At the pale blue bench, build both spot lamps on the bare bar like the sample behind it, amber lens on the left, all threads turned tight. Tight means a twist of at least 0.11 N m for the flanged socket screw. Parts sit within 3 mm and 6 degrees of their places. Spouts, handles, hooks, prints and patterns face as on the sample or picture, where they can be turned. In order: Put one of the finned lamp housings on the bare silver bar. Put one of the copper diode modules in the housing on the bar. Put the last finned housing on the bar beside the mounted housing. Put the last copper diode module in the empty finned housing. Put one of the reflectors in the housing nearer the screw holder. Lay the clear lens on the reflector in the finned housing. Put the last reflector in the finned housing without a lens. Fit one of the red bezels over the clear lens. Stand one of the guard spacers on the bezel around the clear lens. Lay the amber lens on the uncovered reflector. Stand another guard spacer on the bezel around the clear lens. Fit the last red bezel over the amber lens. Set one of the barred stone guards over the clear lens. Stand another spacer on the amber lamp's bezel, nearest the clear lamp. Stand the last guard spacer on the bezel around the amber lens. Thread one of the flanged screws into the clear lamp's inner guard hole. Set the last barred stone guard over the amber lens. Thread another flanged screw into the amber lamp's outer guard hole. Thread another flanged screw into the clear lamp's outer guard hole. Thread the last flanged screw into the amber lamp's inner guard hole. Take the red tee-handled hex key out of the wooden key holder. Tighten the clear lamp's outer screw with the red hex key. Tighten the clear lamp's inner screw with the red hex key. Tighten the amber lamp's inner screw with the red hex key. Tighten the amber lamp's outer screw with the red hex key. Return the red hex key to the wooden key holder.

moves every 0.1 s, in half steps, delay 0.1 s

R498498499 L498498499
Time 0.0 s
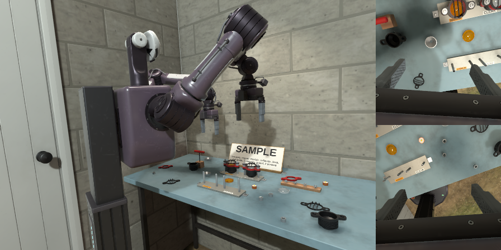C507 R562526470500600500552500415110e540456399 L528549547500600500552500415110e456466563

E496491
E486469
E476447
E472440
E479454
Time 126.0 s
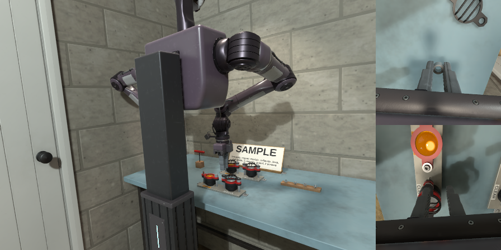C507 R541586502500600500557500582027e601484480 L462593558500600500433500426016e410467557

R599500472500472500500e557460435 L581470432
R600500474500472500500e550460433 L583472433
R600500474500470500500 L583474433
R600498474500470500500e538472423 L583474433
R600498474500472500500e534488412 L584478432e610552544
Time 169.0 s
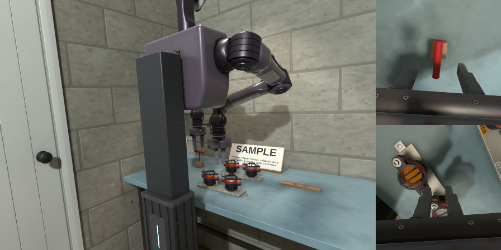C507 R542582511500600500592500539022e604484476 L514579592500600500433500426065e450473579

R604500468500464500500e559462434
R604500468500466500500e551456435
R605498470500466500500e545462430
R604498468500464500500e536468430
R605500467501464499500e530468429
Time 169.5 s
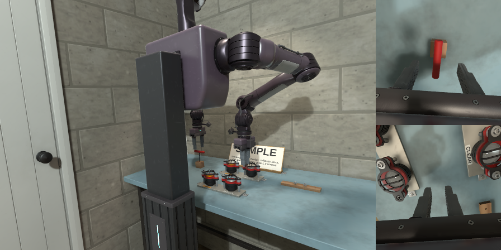C507 R571582503500600500574501567022e618474457 L514579592500600500433500426065e450473579

R605500467500464500500
R605500470500464500500
R605504470500466500500e513494434
R605514470501466499500e507508442
R599530470500466500500e504514456
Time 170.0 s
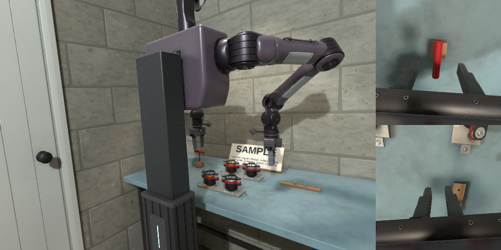C507 R600583495500600500549501587022e623470438 L514578592500600500433500425065e450473579

R593542472500468500500e500522473
R586550473500470497500e498528483
R579552477500472497500
R562542482500478500500
R540528488500486500500e496522501
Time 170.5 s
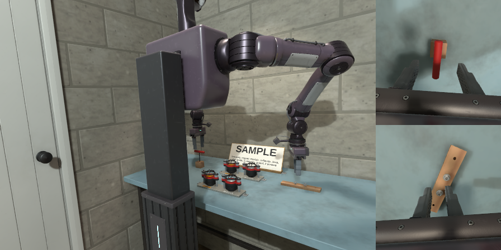C507 R624596488500600499522501598022e623475433 L514578592500600500433500426065e450473579

R520514493501492499500e496522493
R506504495e499510499
hold
R497498500
hold
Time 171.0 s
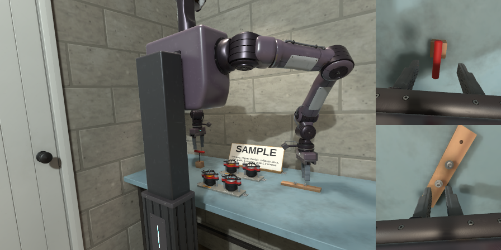C507 R628599486500600500517500599022e622478432 L514578592500600500433500426065e450473579

hold
hold
R497498500
hold
hold
hold
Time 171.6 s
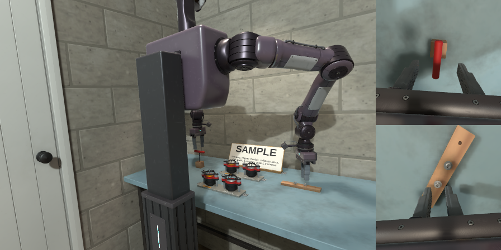C507 R628599487500600500517500599022e622478432 L514578592500600500433500426065e450473579

R497504500500500500503
R496512498
R496520498
R497526497
R497522497500500500503
R497516497
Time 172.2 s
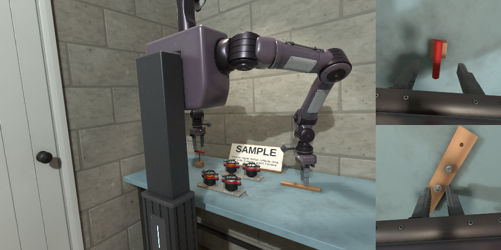C507 R627604487500600500517500599025e621481434 L514578592500600500433500426065e450473579

hold
hold
hold
hold
R500500497500500500482
hold
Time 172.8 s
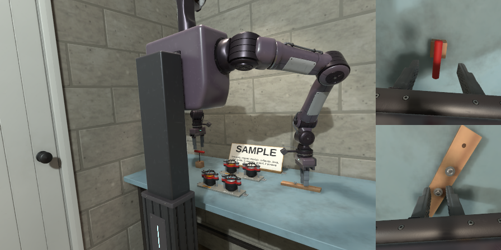C507 R627605487500600500517500599025e621482435 L514578592500600500433500426065e450473579

R499498499
hold
hold
hold
R499496499
R499486499
